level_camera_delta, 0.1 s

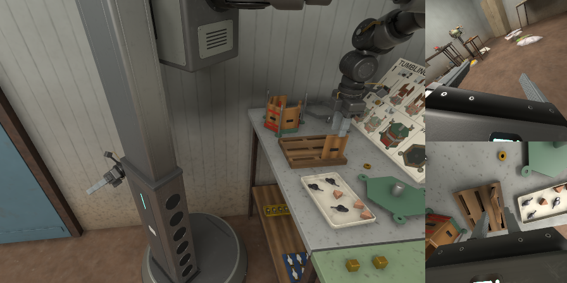R 393 436 668, 0 100 0, 7 0 -100, 34. L -511 675 662, -69 14 -71, -48 63 60, 110. Base. Camera 1422, -3 57 82, 100 5 0

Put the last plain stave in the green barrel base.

R500507500 L500500500
